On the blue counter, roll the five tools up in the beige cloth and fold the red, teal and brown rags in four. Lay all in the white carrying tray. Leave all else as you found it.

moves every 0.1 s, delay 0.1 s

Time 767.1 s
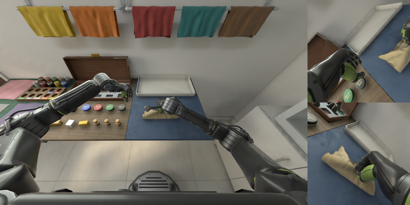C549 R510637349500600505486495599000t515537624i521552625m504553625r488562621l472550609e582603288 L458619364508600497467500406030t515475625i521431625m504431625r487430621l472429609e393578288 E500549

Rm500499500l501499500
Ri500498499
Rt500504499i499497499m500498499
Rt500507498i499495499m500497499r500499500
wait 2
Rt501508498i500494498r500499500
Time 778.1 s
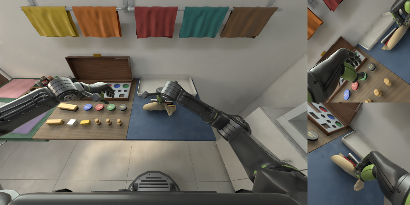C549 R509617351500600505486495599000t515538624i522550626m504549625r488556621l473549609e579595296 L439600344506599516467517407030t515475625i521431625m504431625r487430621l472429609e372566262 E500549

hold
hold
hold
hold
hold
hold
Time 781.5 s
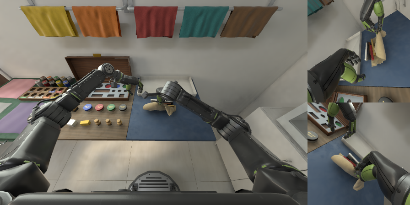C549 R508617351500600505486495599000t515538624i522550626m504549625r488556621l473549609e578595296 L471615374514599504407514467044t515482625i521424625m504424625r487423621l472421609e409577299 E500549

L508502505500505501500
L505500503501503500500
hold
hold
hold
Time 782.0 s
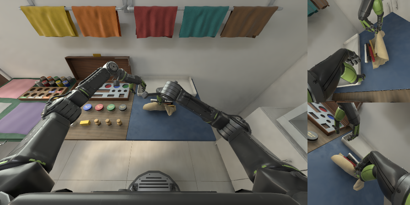C549 R508617351500600505486495599000t515538624i522550626m504549625r488556621l473549609e578595295 L474616377514599504404514475044t515482625i521424625m504424625r487423621l472421609e416576303 E500549

hold
L505503499498503500500t500502500i500499500m500499500r500499500l500499500
L510506500495507500500
L515508501494509500500t500501500
L517508500493510500500
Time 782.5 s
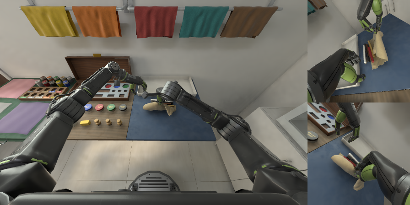C549 R508616351500600505486495599000t515538624i522550626m504549625r488556621l473549609e579595296 L476618378514599500403513479045t515483625i521423625m504423625r487423621l472420609e421576305 E500549

L515507499494509501500
L509503497496506501500
hold
L500499497
hold
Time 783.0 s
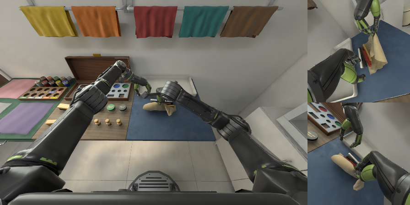C549 R508617351500600505486495599000t515538624i522550626m504549625r488556621l473549609e578595295 L481621378513599489401512491046t515484625i521423625m504423625r487422621l472420609e442568311 E500549

hold
hold
L500498497
hold
hold
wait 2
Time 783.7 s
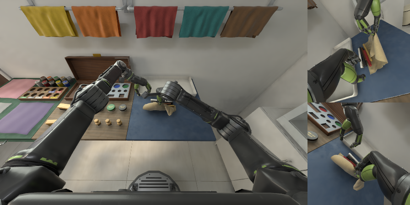C549 R508617351500600505486495599000t515538624i522550626m504549625r488556621l473549609e578595295 L481622378513599489401512491046t515484625i521423625m504423625r487422621l472420609e443568311 E500549

hold
hold
L506503495501500500500
L514508493502499501500
L518512491502499501500
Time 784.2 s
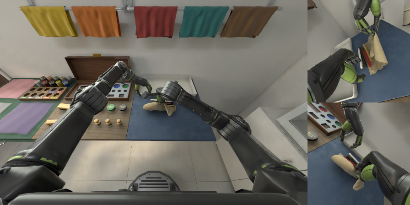C549 R508617351500600505486495599000t515538624i522550626m504549625r488556621l473549609e578595295 L483623377512599490401511491046t515484625i521423625m504423625r487422621l472420609e442569311 E500549

L521512491502499501500
L521512492502499501500
L520512492
L517511493501500500500
L513509495
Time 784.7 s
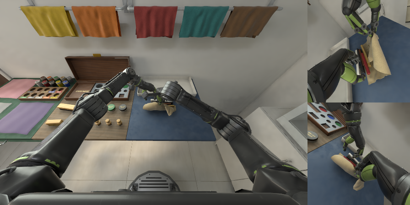C549 R508617351500600505486495599000t515538624i522550626m504549625r488556621l473549609e578595295 L494630374510599493401510490046t515484625i521423625m504423625r487422621l472420609e440577308 E500549

L511508495
L510507494
L508505494
L506503494
L503502494
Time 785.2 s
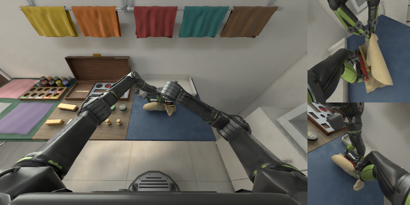C549 R508617351500600505486495599000t515538624i522550626m504549625r488556621l473549609e578595295 L500635372510599493401510490046t515484625i521423625m504423625r487422621l472420609e443580307 E500549

L500501493e492501498
L500500491
L500498490
L500499490
L500499491
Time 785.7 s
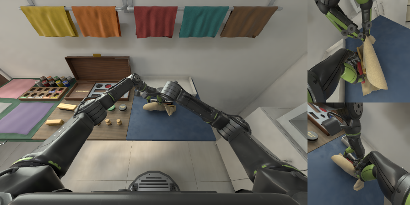C549 R508617351500600505486495599000t515538624i522550626m504549625r488556621l473549609e578595295 L500636368510599493401510490046t515484625i521423625m504423625r487422621l472420609e438582306 E500549

L500499492
L500499493
hold
hold
hold
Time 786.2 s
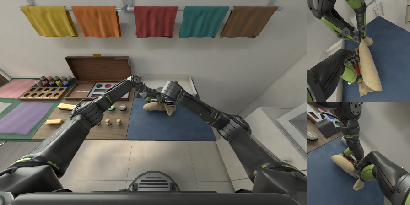C549 R508617351500600505486495599000t515538624i522550626m504549625r488556621l473549609e578595296 L500636366510599493401510490046t515484625i521423625m504423625r487422621l472420609e434584305 E500549

Lt500494500i500505500m500505500r500505500l500504500
hold
Lt500494500i500505500m500505500r500505500l500504500
Lt500495500i500505500m500505500r500505500l500504500
Lt500495500i500505500m500505500r500505500l500505500
Lt500495500i500505500m500505500r500505500l500505500
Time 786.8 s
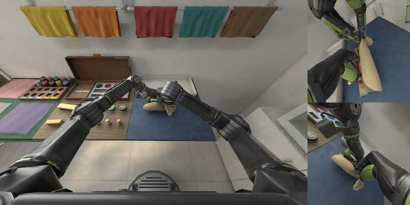C549 R508617351500600505486495599000t515538624i522550626m504549625r488556621l473549609e578595296 L500636366510599493401510490031t515476625i521430625m504430625r487430621l472426609e434584305 E500549

Lt500495500i500505500m500505500r500505500l500505500
Lt500495500i500505500m500505500r500505500l500505500
Lt500495500i500505500m500505500r500505500l501505500
Lt500494500i500505500m500505500r500505500l501506500
Lt500494500i500506500m500506500r500505500l500506500
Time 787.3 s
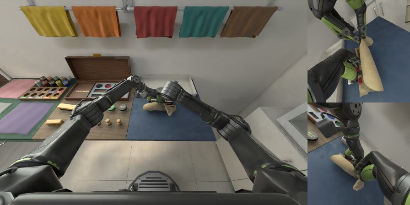C549 R508617351500600505486495599000t515538624i522550626m504549625r488556621l473549609e578595296 L500636366510599493401510490015t515468625i521438626m504438626r487438622l472434609e434584305 E500549

Lt500494500i500506500m500506500r500505500l500505500
Lt500494500i500506500m500506500r500505500l500506500
Lt500494500i500506500m500506500r500505500l500506500
Lt500494500i500506500m500506500r500505500l500506500
Lt500493500i500507499m500506500r500505500l500506500
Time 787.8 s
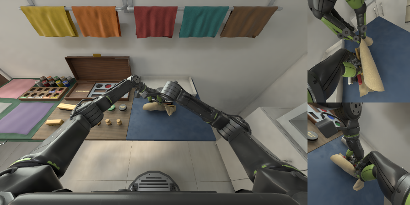C549 R508617351500600505486495599000t515538624i522550626m504549625r488556621l473549609e578595296 L500636366510599493401510490000t515460625i521446626m504447626r487445622l472444610e434584305 E500549

Lt500493499m500505499r500505500l500506500
Lt501489496i499510496m500504498r500505500
L500499499t502480493i498513495m501505497
Lt503474490i497516494m501507497
hold
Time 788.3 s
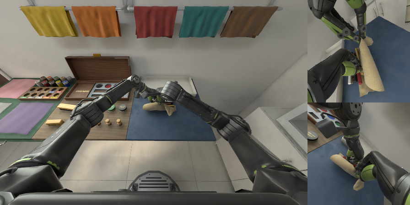C549 R508617351500600505486495599000t515538624i522550626m504549625r488556621l473549609e578595296 L500636366510599493401510490000t514457625i522448626m504452625r487452622l472451610e434584305 E500549

hold
hold
L499499499
hold
hold
